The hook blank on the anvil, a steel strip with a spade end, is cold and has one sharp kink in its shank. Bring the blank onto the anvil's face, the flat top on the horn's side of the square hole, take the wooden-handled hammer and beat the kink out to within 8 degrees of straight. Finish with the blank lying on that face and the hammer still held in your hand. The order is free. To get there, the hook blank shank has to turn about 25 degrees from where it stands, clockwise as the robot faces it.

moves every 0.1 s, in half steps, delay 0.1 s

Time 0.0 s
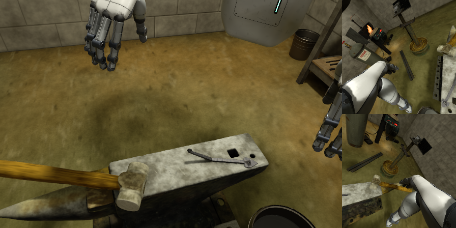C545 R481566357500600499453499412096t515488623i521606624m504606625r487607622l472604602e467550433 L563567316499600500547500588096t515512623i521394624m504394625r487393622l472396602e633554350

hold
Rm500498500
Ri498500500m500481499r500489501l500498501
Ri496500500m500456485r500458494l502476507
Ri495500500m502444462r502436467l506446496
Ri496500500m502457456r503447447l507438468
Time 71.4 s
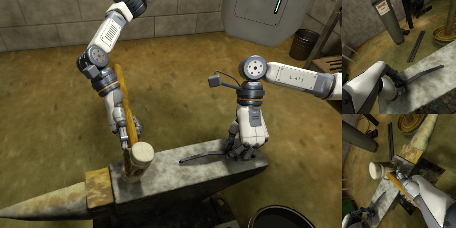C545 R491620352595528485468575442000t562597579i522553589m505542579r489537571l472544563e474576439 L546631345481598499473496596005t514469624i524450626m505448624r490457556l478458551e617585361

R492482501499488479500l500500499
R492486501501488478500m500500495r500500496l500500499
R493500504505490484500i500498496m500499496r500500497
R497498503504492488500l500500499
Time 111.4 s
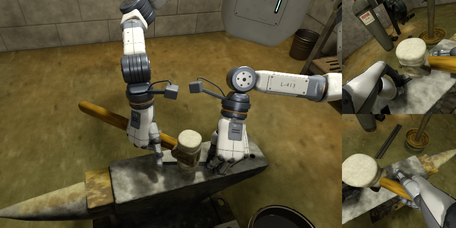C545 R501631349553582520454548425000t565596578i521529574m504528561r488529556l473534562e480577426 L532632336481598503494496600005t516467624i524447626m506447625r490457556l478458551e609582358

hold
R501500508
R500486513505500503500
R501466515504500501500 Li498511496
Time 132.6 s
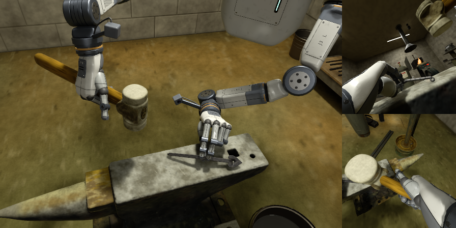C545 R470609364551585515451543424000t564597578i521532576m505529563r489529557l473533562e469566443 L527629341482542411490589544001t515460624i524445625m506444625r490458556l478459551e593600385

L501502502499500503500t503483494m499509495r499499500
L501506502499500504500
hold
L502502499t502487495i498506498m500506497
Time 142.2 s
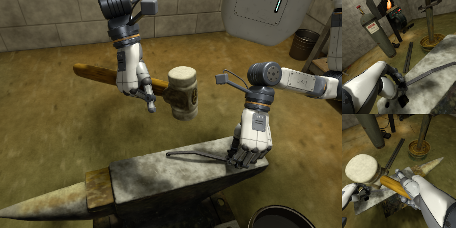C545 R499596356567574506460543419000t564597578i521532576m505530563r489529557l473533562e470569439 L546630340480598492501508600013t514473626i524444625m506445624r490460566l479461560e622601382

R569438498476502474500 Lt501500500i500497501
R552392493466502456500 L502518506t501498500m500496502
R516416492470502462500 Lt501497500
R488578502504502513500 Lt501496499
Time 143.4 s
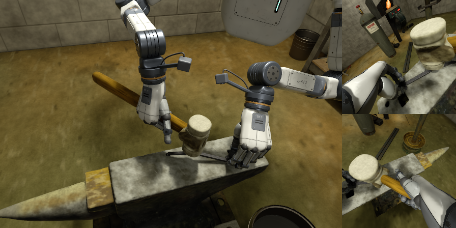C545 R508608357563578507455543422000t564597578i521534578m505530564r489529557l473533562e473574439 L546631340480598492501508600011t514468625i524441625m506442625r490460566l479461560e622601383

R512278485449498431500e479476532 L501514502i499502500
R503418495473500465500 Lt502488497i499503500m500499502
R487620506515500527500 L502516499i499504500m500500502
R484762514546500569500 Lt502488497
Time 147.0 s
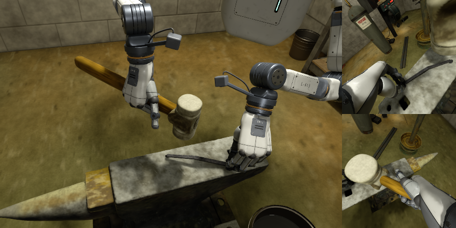C545 R499610360549585518449545427000t564597578i521532576m505529563r488529557l473533562e473571436 L544630338484599505506496600006t515464625i524443626m507443625r490460566l479461560e619599378

hold
hold
L501504502
L501512502t500500499
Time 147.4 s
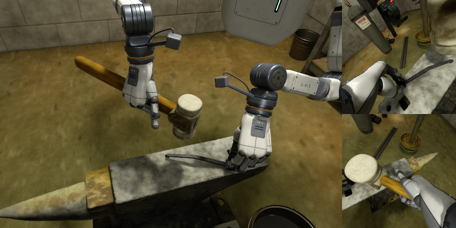C545 R499610360549585518449545427000t564597578i521532576m505529563r488529557l473533562e473571436 L545630338484599505506496600006t515464625i523443626m507443625r490460566l479461560e619599379

L501518502
L501522502t501499499
L501522504i501499500
L498522507501498497500t501496500i501498500
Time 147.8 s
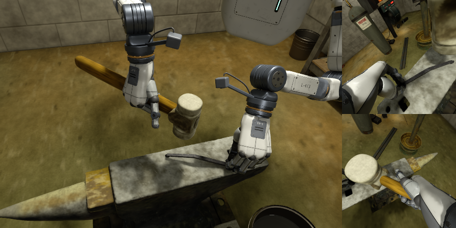C545 R499610360549585518449545427000t564597578i521532576m505529563r488529557l473533562e473571436 L544630338482598504506497600007t514466624i523445625m507443625r490460566l479461560e620599379

L495520510501496497500i501497500
L488518515501496497500t502495499m499500500
L483518518499494498500t502495499
L482518521497492499500i501497501
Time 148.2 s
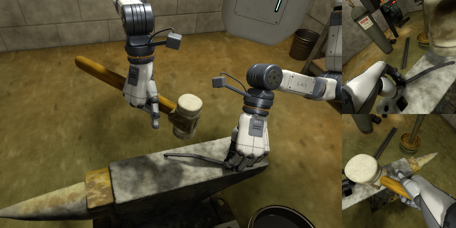C545 R499610360549585518449545427000t564597578i521532576m505529563r488529557l473533562e473571436 L542630339482598501502499600005t514463624i524443625m506443625r490460566l479461560e617600380

L482518521499492498500
L481518519499494498500t503498500i500499501
L483518518499496498500
L488518515501496497500
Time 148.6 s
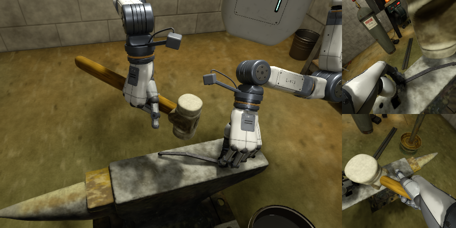C545 R499610360549585518449545427000t564597578i521532576m505529563r488529557l473533562e473571436 L539630341482598497497503600003t514460624i524441626m506443625r490460566l479461560e613602382

L491518511t503501500i500501500
Lt503502501i499502500m501499500
Lt503503501i499503500
Lt503504501
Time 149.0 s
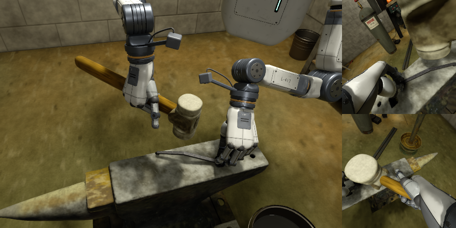C545 R499610360549585518449545427000t564597578i521532576m505529563r488529557l473533562e473571436 L538630342482598496495503600003t515460623i524441626m506443625r490460566l479461560e611602382

hold
Lt503505501i499503499m500501500
Lt503505502i499503499
L503520509503498497500t503505502i500504499
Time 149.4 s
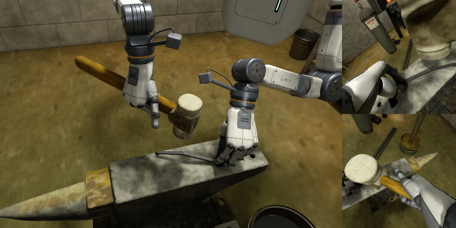C545 R499610360549585518449545427000t564597578i521532576m505529563r488529557l473533562e473571436 L538630341482598496495503600004t516461624i524442626m507443625r490460566l479461560e611602382

L505518509503496497500t502505502
L509518508505492496500
L513518506505488496500t500505501
L515518506503486497500i499502499
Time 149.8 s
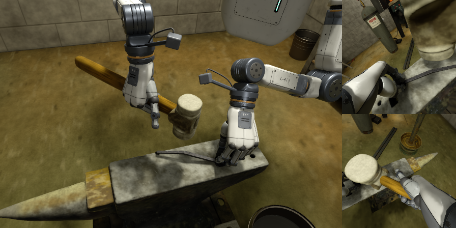C545 R499610360549585518449545427000t564597578i521532576m505529563r488529557l473533562e473571436 L539630342482598495489503599005t518464625i524445625m507443625r490460566l479461560e611602383

L514516504503488497500t498503501i499500500
R499490498 L514516504503488497500
L513514502503490497500t498499500i500497502
L509514503503494497500t499497499i500495502m499499501
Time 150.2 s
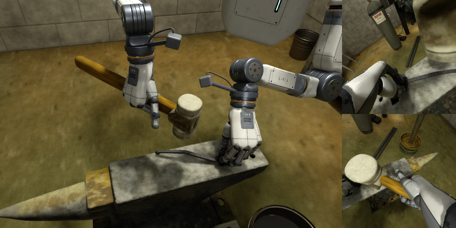C545 R499610360549585518449545427000t564597578i521532576m505529563r488529557l473533562e473571435 L541631342483598494481502598005t516467626i522450623m507444625r490460566l479461560e610603385

L507514502t499497499i501492503
L505516503t499497499i501490503m499498501
Li502488503
Li502487503m500497501
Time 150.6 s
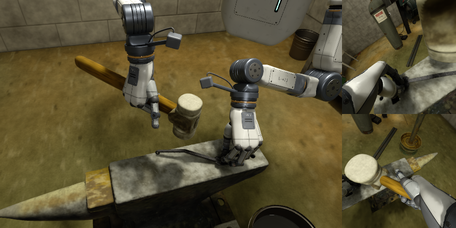C545 R499610360549585518449545427000t564597578i521532576m505529563r488529557l473533562e473571435 L541631342483598494480502598001t515464625i522450623m506444625r490460566l479461560e610603385

Li502486504
Li503485505m501497502
Li503485505m501497502
Li503484505m501497502
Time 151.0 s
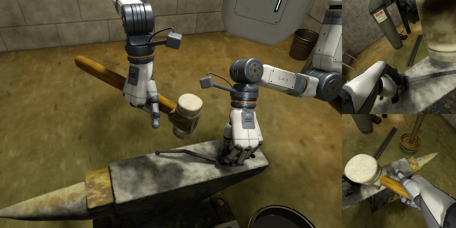C545 R499610360549585518449545427000t564597578i521532576m505529563r488529557l473533562e473571435 L542631342483598494480502598003t515463625i523448623m506443625r490460566l479461560e610603385

L502512499t500508500i503474504m501488501
L502506499i503472503m501487501
L500502500i502472502m500489500
L496498499i500481500m499499499
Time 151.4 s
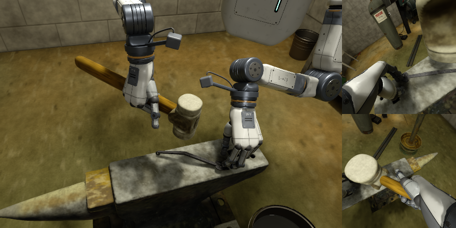C545 R499610360549585518449545427000t564597578i521532576m505529563r488529557l473533562e473572435 L541631342483598495480502598027t515470625i525426626m507431626r490460566l479461560e610603385

L487494500499502498500i499491500m499504499
L483494499496508499500i499508500
L483498499492516501500i499516500
L478500499487522500500i499516499
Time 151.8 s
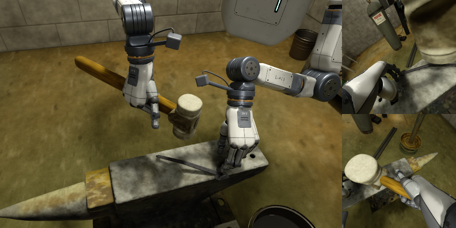C545 R499610360549585518449545427000t564597578i521532576m505529563r488529557l473533562e473571435 L538630341484598493486505599026t515471625i524425627m506435625r490460566l479461560e609602384

L473500501485528501500i499510499
L473500501485530501500i500506499
L477500499487526500500i500502500
L481500500490520501500
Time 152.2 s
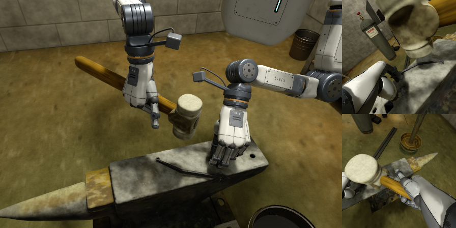C545 R499610360549585518449545427000t564597578i521532576m505529563r488529557l473533562e473571435 L532630341482597486507515599021t515471625i524436625m506435625r490460566l479461560e611602382

L488500502492514503500
hold
hold
R485488505 L498490501
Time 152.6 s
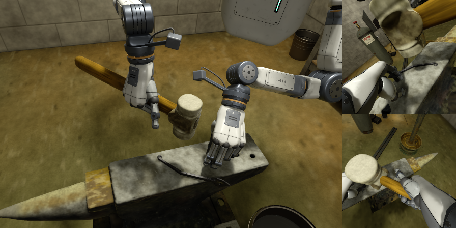C545 R499610360549585518449545427000t564597578i521532576m505529563r488529557l473533562e473571435 L531631341480597484513519597021t515471625i524436626m506435625r490460566l479461560e612602382

R468486511 L498480501
R449482517 L495478497
R439478520492500494500 L490482491
R430474524 L489488487501500497500
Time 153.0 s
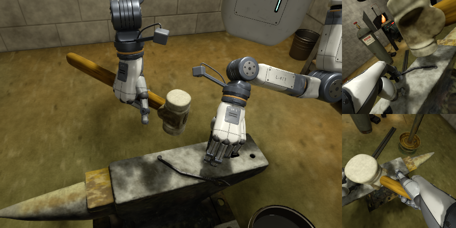C545 R489608364550585518449545427000t564597578i521532576m505529563r488529557l473533562e471569440 L529627340480597484513519597021t515471625i524436626m506435625r490460566l479461560e610601381

R428470524492500494500 L487496487504502494500e481488481
R432466523 L480500484508504491500
R436464522 L474502479509506489500
R443464519492500496500 L470502474510508486500
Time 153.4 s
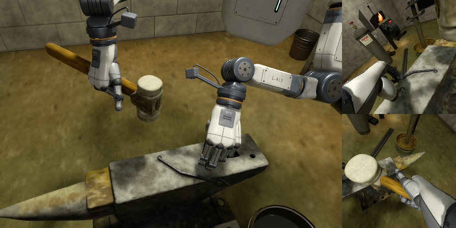C545 R475603369550585517450545426000t564597578i521532576m505529563r488529557l473533562e468565446 L525627337486598490516513598021t515471625i524436626m506435625r490460566l479461560e604598377

R452466514 L470500472510508486500
R465470510 L470500474510508486500
R479476505 L473500477510506486500
R489482504 L479500482508504491500
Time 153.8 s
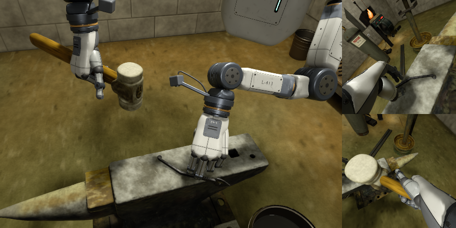C545 R467599372550585517450544426000t564597578i521532576m505529563r488529557l473533562e467563447 L519627331497600498523503597021t515471625i524436626m506435625r490460566l479461560e593592372

L485500488504504494500
L494500494
L497498499
hold
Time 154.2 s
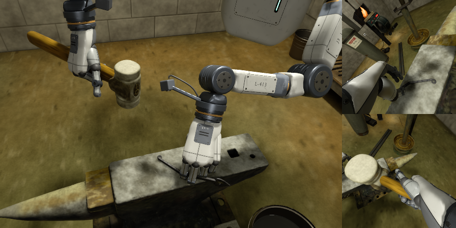C545 R466599372550585517450545426000t564597578i521532576m505529563r488529557l473533562e466563447 L517627329500600500525500597021t515471625i524436626m506435625r490460566l479461560e590590371

hold
hold
hold
R499488498
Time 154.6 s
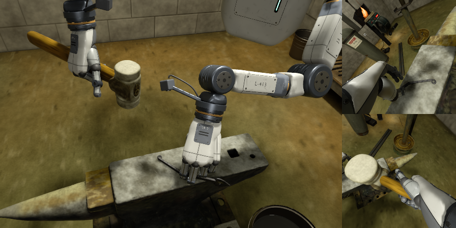C545 R466599372550585517450545426000t564597578i521532576m505529563r488529557l473533562e466563447 L517627329500600500525500597021t515471625i524436626m506435625r490460566l479461560e590590371

R501488497
hold
R500490500
hold
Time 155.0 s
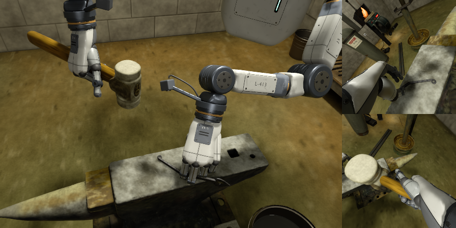C545 R466598372550585517450545426000t564597578i521532576m505529563r488529557l473533562e466563447 L517627329500600500525500597021t515471625i524436626m506435625r490460566l479461560e590590371

hold
L501500502t500497499i500502499m500501499
L501506502t501491498i500505499m500504499r500499498l500500498
L501510502t501496499i500503499m500501500r500499500l500500499
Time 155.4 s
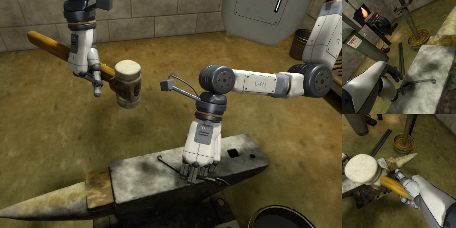C545 R466599372550585517450545426000t564597578i521532576m505529563r488529557l473533562e466563447 L517628329500600500525500597016t515468624i524438625m506436624r490460566l479461559e590590372

L501510502t501492498i499504499m500503499r500499498l500500498
L501510504t500504501i500498501m500498501r500500501l500500501
L503510503m500500501
L503508501
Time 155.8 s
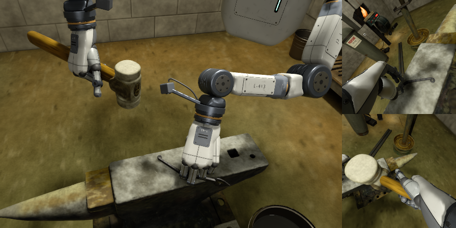C545 R466599372550585517450545426000t564597578i521532576m505529563r488529557l473533562e466563447 L517630330500600500525500597014t516467624i523438625m506437625r490459566l479461559e590591372

L502506499
L500504500
L500504500500500500500
L501504502
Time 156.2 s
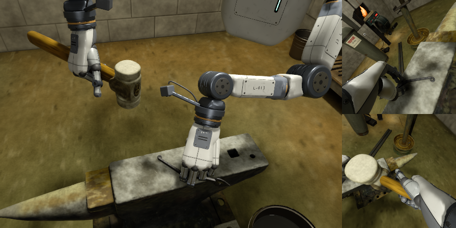C545 R466599372550585517450545426000t564597578i521532576m505529563r488529557l473533562e466563447 L517632330500600500525500597017t515469624i523438626m506437625r490460566l479461559e590591373

L501504502
L500498500
L501498502
hold
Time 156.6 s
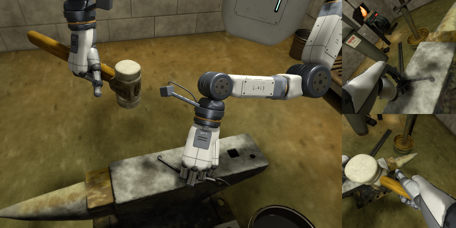C545 R466599372550585517450545426000t564597578i521532576m505529563r488529557l473533562e466563447 L517632330500600500525500597017t515469624i523438626m506437625r490459566l479461559e590591373

hold
hold
hold
L503500501t500497500i500505500m500504500
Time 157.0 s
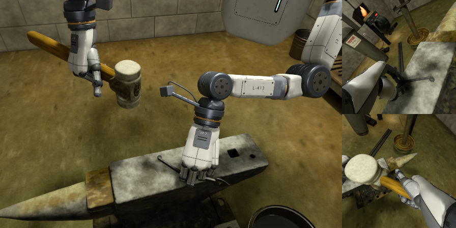C545 R466599372550585517450545426000t564597578i521532576m505529563r488529557l473533562e466563447 L517632330500600500525500597017t515469624i523437626m506437625r490460566l479461559e590591373

L503502501t500495500i500506500m500505500
Li500506500m500505500
Lt500496500i500507499m500506499
Lt500496500i500507499m500505499
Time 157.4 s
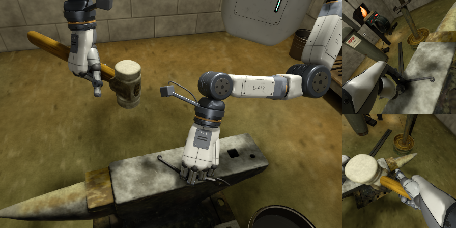C545 R466598372550585517450544426000t564597578i521532576m505529563r488529557l473533562e466563447 L517632330500600500525500597006t515464624i524444626m506443625r490460566l479461559e590591373

Lm500505500
Lt499500500i500501500m500499500
Lt500493498i499503499m500502499r500500499l500500499
Lt501486495i498506497m500506496r500500497l500500497
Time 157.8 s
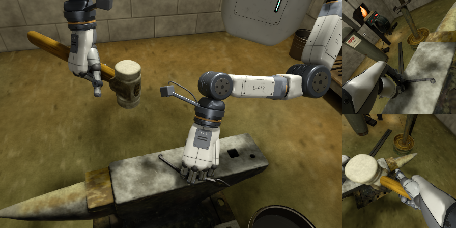C545 R466599372550585517450545426000t564597578i521532576m505529563r488529557l473533562e466563447 L517632330500600500525500597004t515464625i524446626m506445625r490459566l479461559e590591373

Lt502481493i498509496m499509496
Lt502483493i498509496r500500497l501500497
Lt502483494i498510497m499509496r500500497l501499498
L500500500l501499498
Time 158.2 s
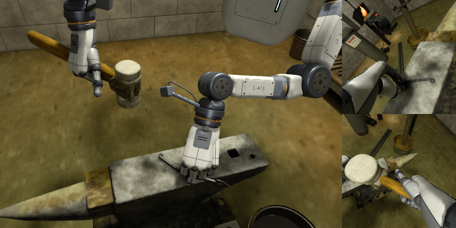C545 R466598372550585517450545426000t564597578i521532576m505529563r488529557l473533562e466563447 L517632330500600500525500597001t515462624i524447625m506446625r491460562l479460556e590591373

L500494500r499500497l500500498
L501488502t502482493r499500497l500500498
L500480500
L500474500i497509496r500499497l500499498
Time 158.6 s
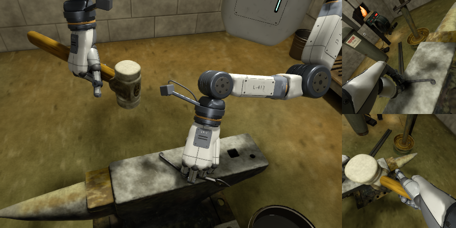C545 R466599372550585517450545426000t564597578i521532576m505529563r488529557l473533562e466563447 L517630330500600500525500597001t515462624i524447626m506446625r490460559l479460553e590591372

L503476503494498502500
L503482508486494503500
L506486511480492505500r500499499l500499499
L505488515475490506500
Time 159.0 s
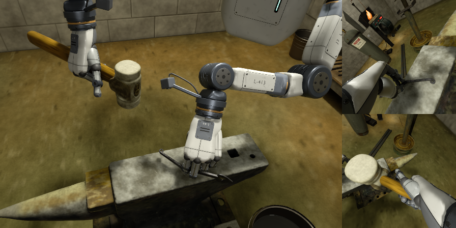C545 R466599372550585517450545426000t564597578i521532576m505529563r488529557l473533562e466563447 L518626331498600491521509597001t515462624i524447626m506446625r490459557l478459552e591592373

L505492515471488508500
L505498515471488508500r500499499
L507502515473488507500
L507502515473488507500
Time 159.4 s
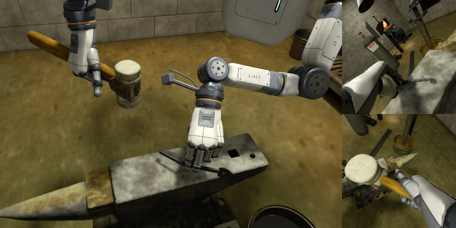C545 R466599372550585517450545426000t564597578i521532576m505529563r488529557l473533562e466563447 L519625333494595470511530595001t515462624i524447626m506446625r490458556l478458551e594596378

L505502515471488508500
L505502515471488508500
L505502515473488507500
L505502515473488507500e492506513
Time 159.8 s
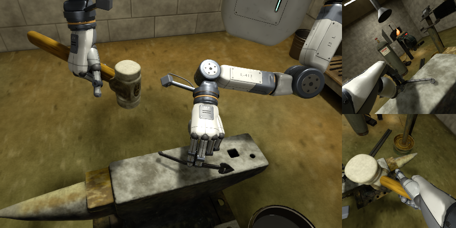C545 R466599372550585517450545426000t564597578i521532576m505529563r488529557l473533562e466563447 L520626335492586450500550586001t515462624i524447626m506446625r490458556l478458551e593599382

L505504515471488508500e490504514
L504502513471488508500
L505504515472488505500
L505506515472488505500e477498514
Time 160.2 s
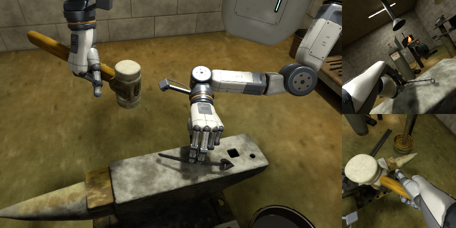C545 R466598372550585517450545426000t564597578i521532576m505529563r488529557l473533562e466563447 L520626337493573432490567573001t515462624i524447626m506446625r490458556l478458551e590600386

L505508515473488507500e473492507
L504508513473490507500e467490509
L503508509479492505500e470492512
L503506508485494505500e475494513
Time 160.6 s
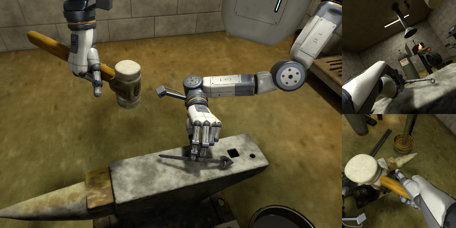C545 R466598372550585517450544426000t564597578i521532576m505529563r488529557l473533562e466563447 L521627339495558419481580558001t515462624i524447626m506446625r490458556l478458551e584598389

L502502506492496503500
hold
hold
hold
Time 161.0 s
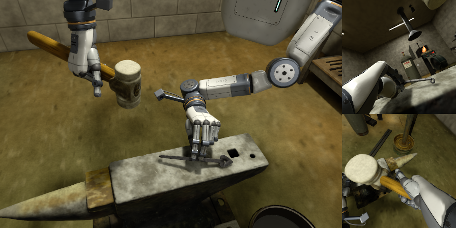C545 R466599372550585517450545426000t564597578i521532576m505529563r488529557l473533562e466563447 L522627340496555416479581554001t515462624i524447626m506446625r490458556l478458551e582598390

L502502499
L502504499
L501504502
L501504502
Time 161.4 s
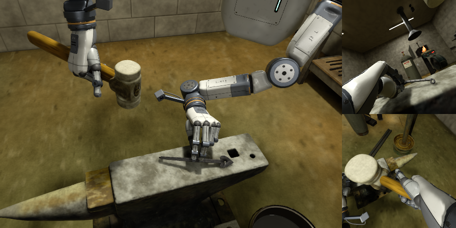C545 R466599372550585517450545426000t564597578i521532576m505529563r488529557l473533562e466563447 L522628340496555417479581555001t515462624i524447626m506446625r490458556l478458551e582598390

L501504502
L501498502
Lt503483494m499509495
hold
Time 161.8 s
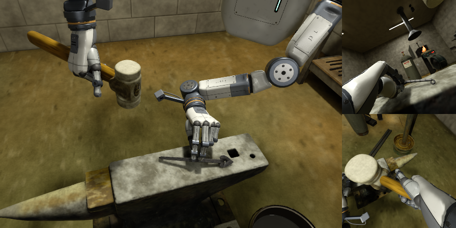C545 R466599372550585517450545426000t564597578i521532576m505529563r488529557l473533562e466563447 L522628340496555417479581555001t515462624i524447626m506446625r490458556l478458551e582598390

hold
hold
hold
L502500499
